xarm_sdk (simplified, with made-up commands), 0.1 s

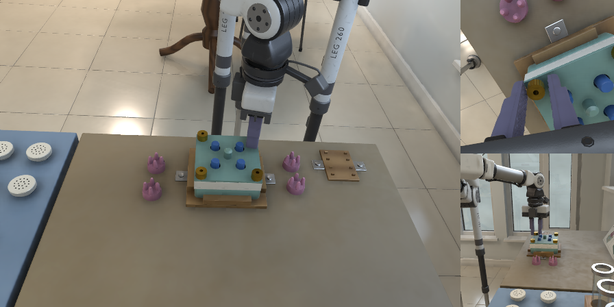R 588 63 68, 0 1 -100, 99 16 0, 24. Base. Camera 1074 155 489, -70 -19 -69, -33 94 8
arm.set_servo_cartesian([588.4, 63.0, 67.8, 179.9, -0.4, 99.4])
arm.set_gripper_position(186)
base.move(0.0, 0.0, 0.0)

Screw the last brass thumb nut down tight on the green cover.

arm.set_servo_cartesian([588.5, 63.4, 67.8, 179.9, -0.6, 99.8])
arm.set_gripper_position(240)
